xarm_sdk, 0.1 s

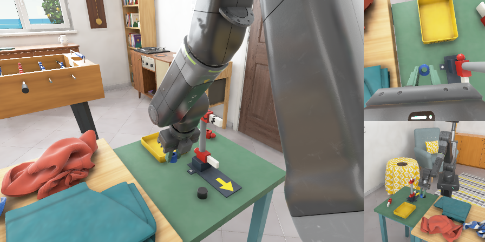R 528 -255 94, 36 -16 -92, -39 -92 0, 25. Base. Camera 183 185 493, 52 -73 -44, -82 -58 -1
arm.set_servo_cartesian([528.4, -254.8, 93.9, 179.9, -23.2, -22.9])
arm.set_gripper_position(193)
base.move(0.0, 0.0, 0.0)

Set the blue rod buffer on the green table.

arm.set_servo_cartesian([530.9, -249.9, 47.4, 180.0, -23.2, -21.2])
arm.set_gripper_position(0)
base.move(0.0, 0.2, 0.0)
